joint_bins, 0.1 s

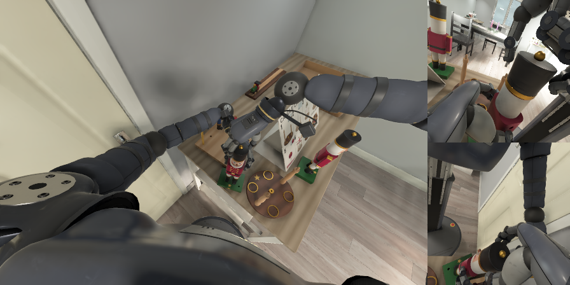R joints 101 28 -104 108 129 -57 -61, 374 8 295, 0 0 -100, -60 80 0, 57, tips 15 11 124, 23 82 125, 6 82 125, -10 40 61, -22 40 55. L joints 47 16 -57 71 109 -98 -25, 378 7 178, -83 3 -55, 4 100 0, 59, tips 15 -9 124, 24 -83 125, 6 -83 125, -10 -43 56, -22 -42 51. Torso joints 797. Base. Head 17 56. Camera 118 20 696, 53 17 -83, 29 -96 0

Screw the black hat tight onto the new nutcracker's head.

122 118 134 116 130 103 100 153 128 128 128 128 128 128 128 128 128 128 128 128 128 128 128 128 128 128 128 128 128 128 117 128 128 128 128 128 128 128 128 128 128 128 128 128 128 128 128 128 128 128 128 128
